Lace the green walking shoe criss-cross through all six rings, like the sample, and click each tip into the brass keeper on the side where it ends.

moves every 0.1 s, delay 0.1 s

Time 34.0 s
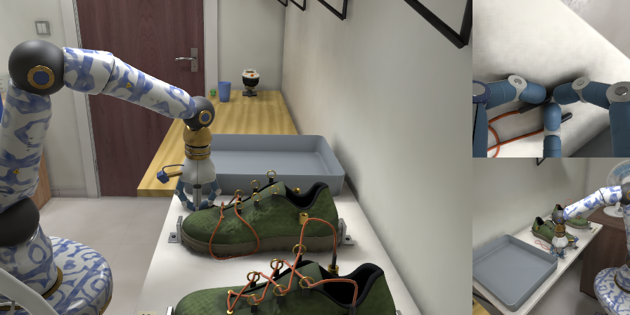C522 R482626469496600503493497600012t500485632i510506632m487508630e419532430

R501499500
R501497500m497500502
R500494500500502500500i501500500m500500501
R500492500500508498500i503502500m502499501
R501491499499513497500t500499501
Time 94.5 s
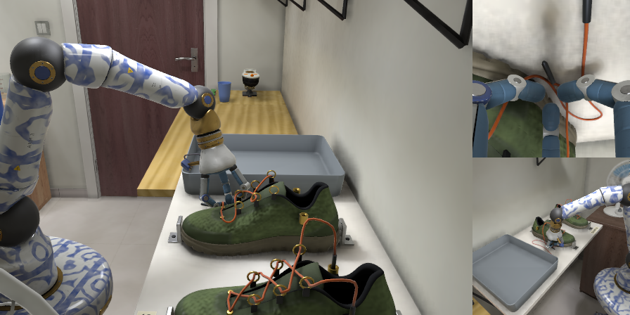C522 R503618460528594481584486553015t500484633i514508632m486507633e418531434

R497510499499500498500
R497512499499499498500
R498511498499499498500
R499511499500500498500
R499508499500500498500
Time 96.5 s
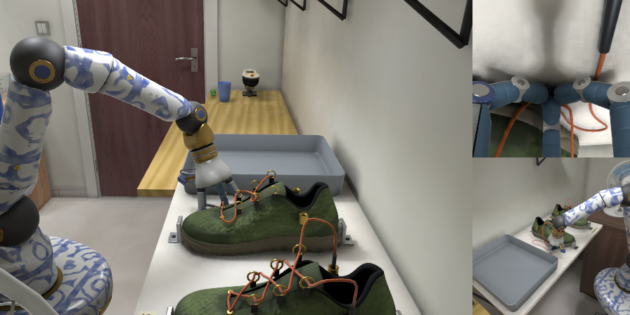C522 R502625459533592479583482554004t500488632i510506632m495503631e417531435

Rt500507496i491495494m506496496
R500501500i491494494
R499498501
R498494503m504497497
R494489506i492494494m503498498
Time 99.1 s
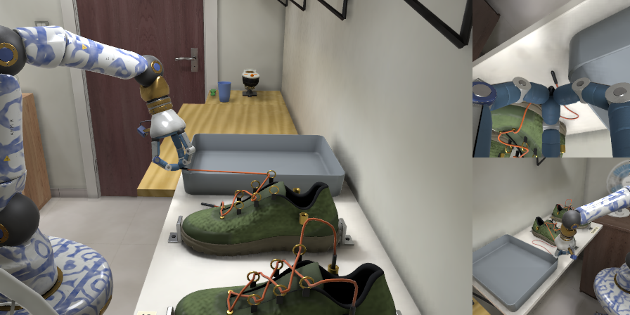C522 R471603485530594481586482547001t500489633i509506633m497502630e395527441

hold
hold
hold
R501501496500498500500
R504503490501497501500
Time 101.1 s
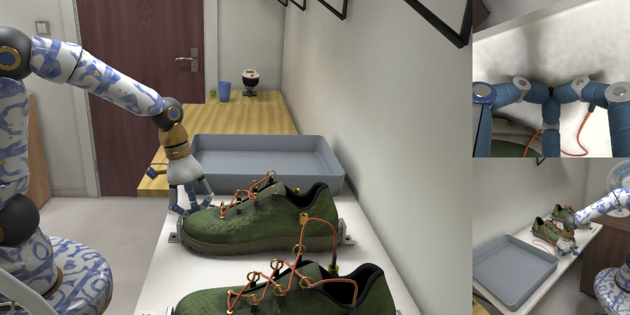C522 R482625465524597492575487565001t500489633i510505633m497502629e402527437

hold
Rt500505496i495495495m502499499
Rt500502499i498498499m501500500
Rt500499500i501500500m499500500
Rt500498500i501501500m499501500
Rt500497500i502501500m498501500
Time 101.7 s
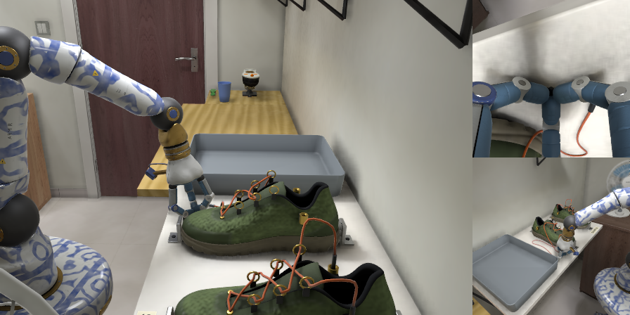C522 R482625465524597492574487566003t500488633i510506633m496502629e402527437

Rt500497500i503502500m497501500
Rt500495500i505503500m493504501
Rt500495500i505503500m492505502
Rm494504502
Ri503502500m496503502
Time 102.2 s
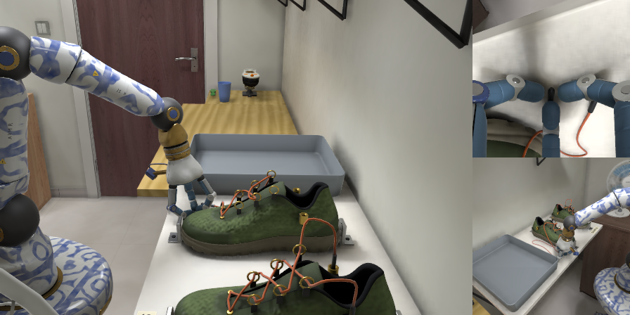C522 R482625465524597492574487566017t500482632i515509632m488507631e402527437

R501499500t500498501m498501502
R502494499500500501500t500500501i500500501
R503488499500500502500t500503499i497498499m502499499
R506487497501500502500t500506497i493496496m506497496
R511489496501500502500t500501500i498499500m499500500
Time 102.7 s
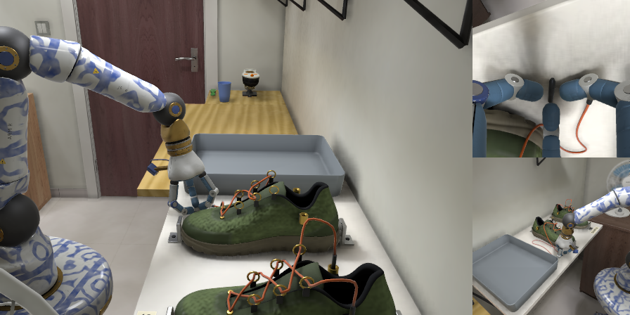C522 R484620464522597493575488566011t500485631i512507630m490506630e402527437

R514494495501500502500
R514498495501500503500
R510499496i501501501
R507500497500500502500
hold
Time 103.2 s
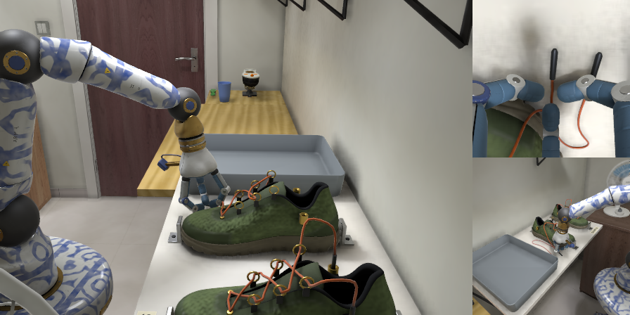C522 R490619462518598494575490566016t500484633i513508632m486507632e408528436

hold
hold
hold
hold
hold
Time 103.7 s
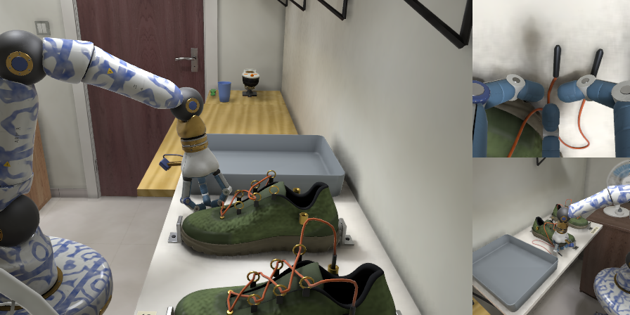C522 R490619462518598494575491566016t500484633i513508633m486508632e409529436

hold
hold
hold
R500500500
hold
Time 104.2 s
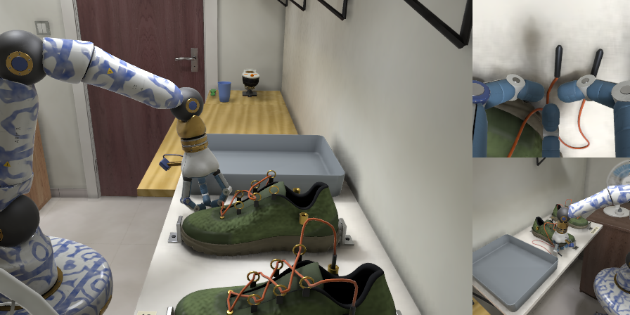C522 R490619462518598494575491566016t500484633i513508633m486508632e409529436

hold
hold
hold
hold
hold
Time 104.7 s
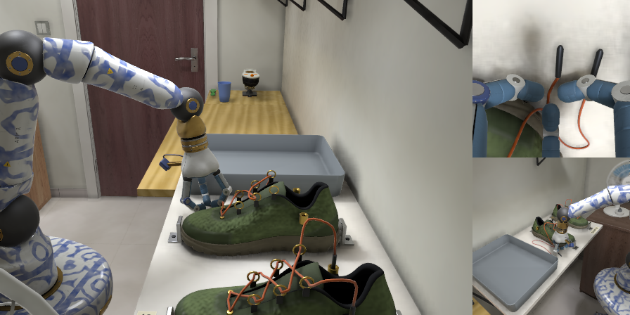C522 R490620462518598494575491566016t500484633i513508633m486508632e409529436

hold
hold
hold
hold
hold
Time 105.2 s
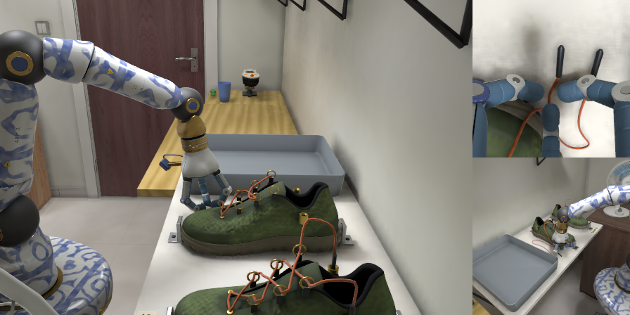C522 R490620462518598494575491566016t500484633i513508633m486508632e409529436

hold
hold
hold
hold
hold
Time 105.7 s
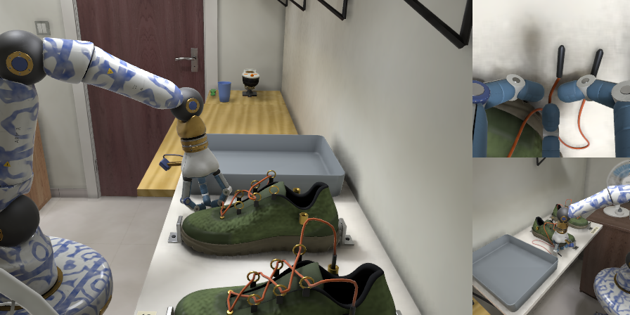C522 R490620462518598494575491566016t500484633i513508633m486508632e409529436

hold
hold
hold
hold
hold
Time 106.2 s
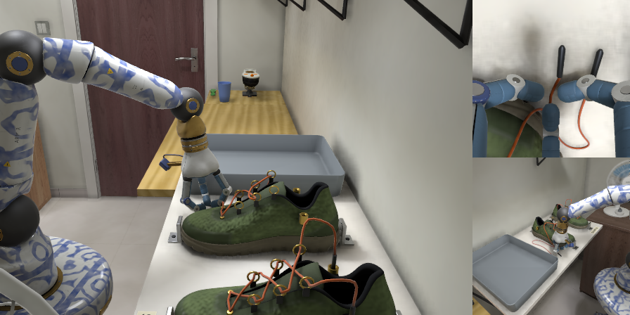C522 R490620462518598494575491566016t500484633i513508633m486508632e409529436

hold
hold
hold
hold
hold
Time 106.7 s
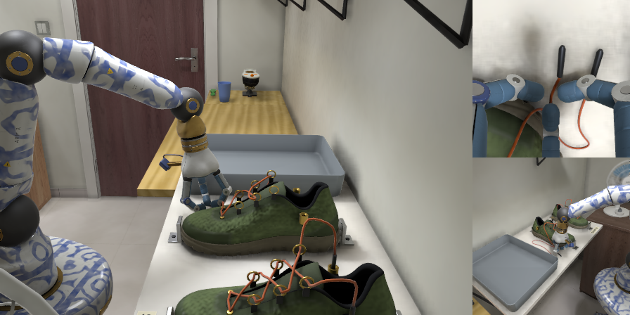C522 R490620462518598494575491566016t500484633i513508633m486508632e409529436

hold
R501502501500503500500
R502505503500505500500
R503508503500507500500
R503509503500508499500
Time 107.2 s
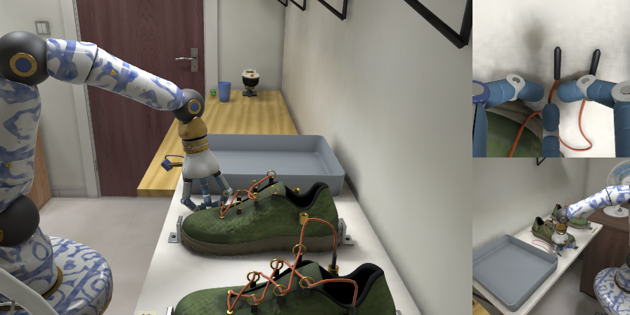C522 R491622463517598492580491559016t500484633i513508633m486508632e411529436

R502509502500508499500
R502508501500507500500
R501507501501507500500
R501505501501506500500
R500503500500504500500
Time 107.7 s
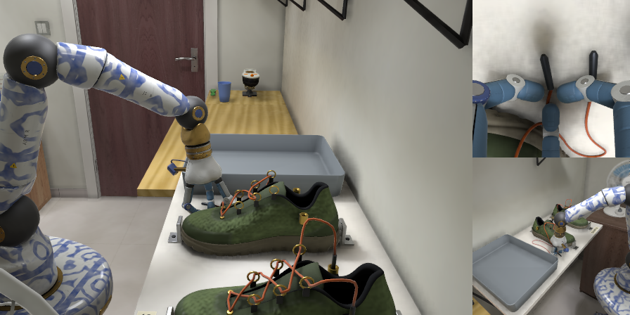C522 R491625464517598491586490549015t500484633i512507632m486508632e414530436

Ri502501501
R501502500499500500500i502502502
Rt500503501i499500502m502499501
Rt500505500i497499501m504498500
Rt500505500i497498501m504498500
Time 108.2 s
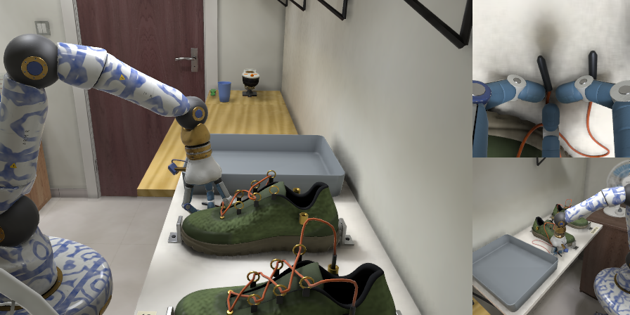C522 R491625464516598491587490548009t500488632i510506632m488506632e414530436

Rt500504500i496498500m505498500
Rt500504501i496498501
Rt500504501i496498501m504498500
Rt500504500i496498500m505497499
Rt500505500i495497500m505497500
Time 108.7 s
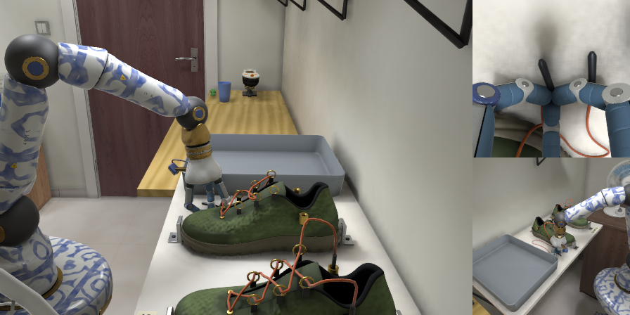C522 R491625464516598490587490548000t500492633i507505633m493504633e415530436

Rt500506499i499499499
Rt500506499m505497499
Rt500502498i497497498m503498498
Rt500504496i494495496m506496495
Rt500506495i491493494m508494493
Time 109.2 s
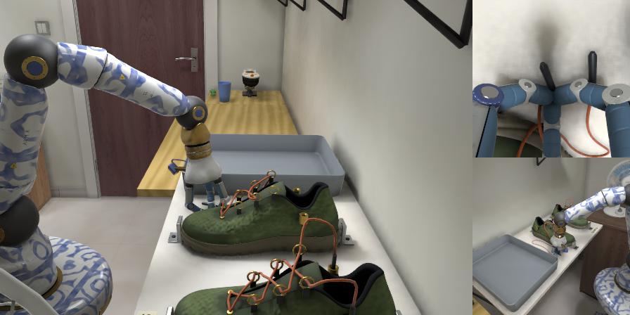C522 R491625464516598490587490548000t500493634i507505634m494504634e414530436

Rt500508495i491493493m510494492
hold
R500498499
R500494499
R500486500t500507495i492494494m509495493
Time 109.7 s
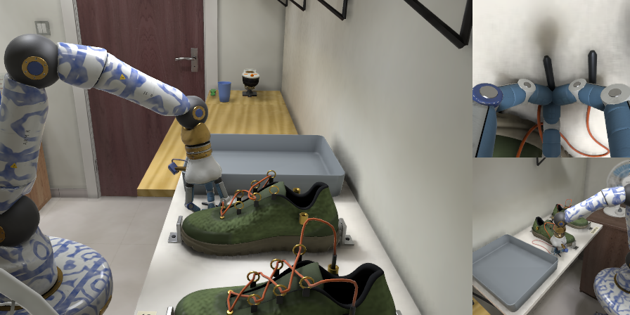C522 R491624464516598490587490548000t500493634i506505634m494504634e414530436

R500480500t500505497i494495496m506496495
R500479500i495496496
R500479500
R499484500
R499489500
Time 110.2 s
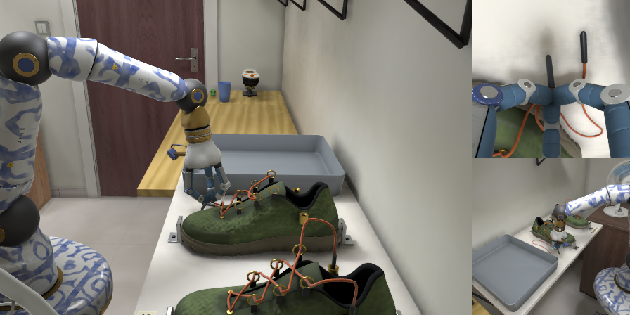C522 R491614464517598490587490548000t500493634i507505634m494504634e410529436

R500495500
hold
hold
R505495500497504497500
R512490500494508495500
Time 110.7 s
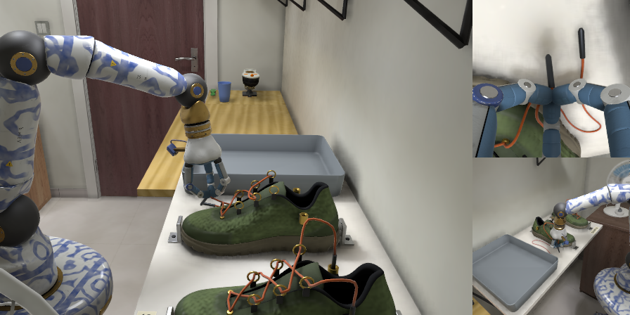C522 R493611464519597487589489545000t500493634i507505634m494504634e410529437

R520483501493511493500
R527478500493512492500
R532474499492512492500
R535473499491512492500t500505496i494495495
R538473498491513492500t500506496i493495495m507495494
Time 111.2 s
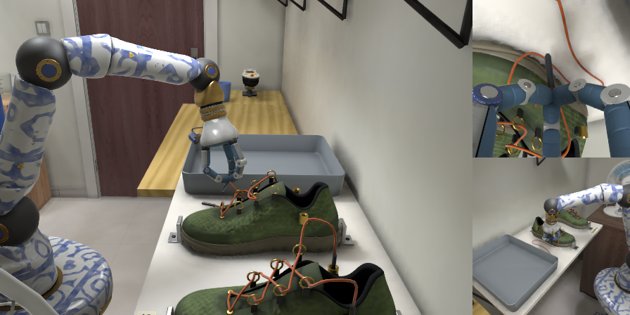C522 R507600463526592470594483529000t500493634i506505634m494504634e421533440

R538474495492513492500t500507495i492494494m508495493
R538476490492512492500i492494493m509494493e533519512
R537480485491512492500i491494493m510494492e532521512
R535488480492511492500e528521511
R531495477493509493500
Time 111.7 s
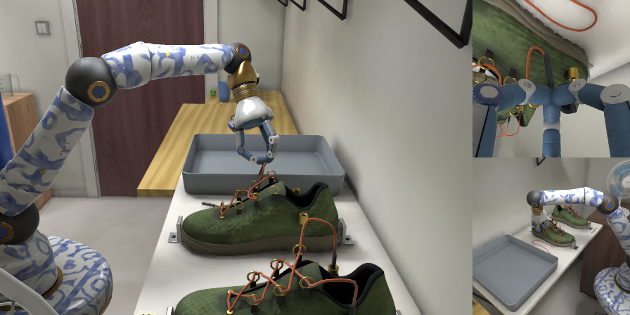C522 R527588457529582451596473510000t500493634i506505634m494504634e438544447

R525500477495506495500
R522503481498502498500
R520503487i492494494m508495493
R517502492t500505497i494496496m506496495
R513501496i495496496
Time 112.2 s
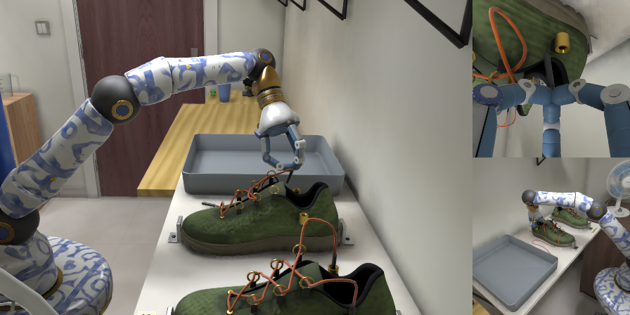C522 R540589448529579446595470507000t500493634i506505634m494504635e447552449

R508501498
R504500499
R501500499
hold
hold
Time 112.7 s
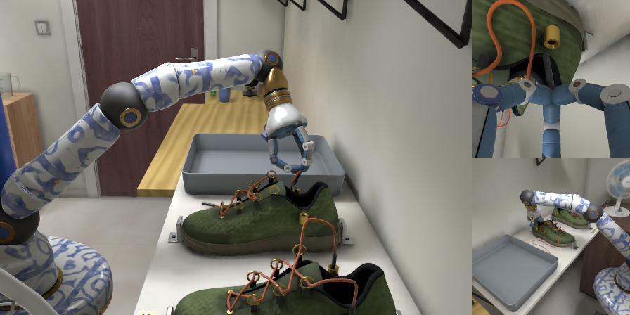C522 R541589448529579446595469507000t500493634i507505634m494504635e449554449

hold
R502501501
R503502502
R504504502
R503504501
